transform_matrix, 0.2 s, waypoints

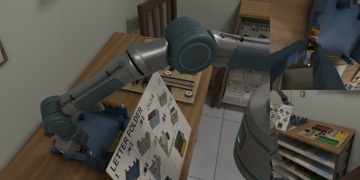R 656 301 77, 0 -31 -95, -4 -95 31, 19. Base. Camera 275 760 816, 29 -70 -65, -93 -36 -3
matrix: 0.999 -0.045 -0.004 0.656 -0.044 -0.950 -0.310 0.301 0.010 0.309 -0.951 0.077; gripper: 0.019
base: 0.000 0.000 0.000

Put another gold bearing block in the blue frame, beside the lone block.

matrix: 0.999 -0.044 -0.004 0.657 -0.043 -0.949 -0.313 0.300 0.010 0.313 -0.950 0.070; gripper: 0.008
